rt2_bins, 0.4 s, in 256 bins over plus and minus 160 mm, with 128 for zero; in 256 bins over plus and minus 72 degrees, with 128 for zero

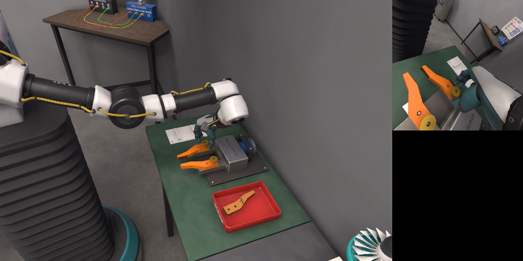R 560 -268 79, 0 0 -100, -21 98 0, 33, tips 15 23 124, 24 71 125, 6 71 126, -10 40 66, -22 39 60. Base. Camera 180 -894 751, 37 67 -65, 88 -47 1

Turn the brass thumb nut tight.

0 128 128 128 128 128 124 199 128 133 128 128 122 128 128 122 128 128 128 128 128 128 128 128 128 128
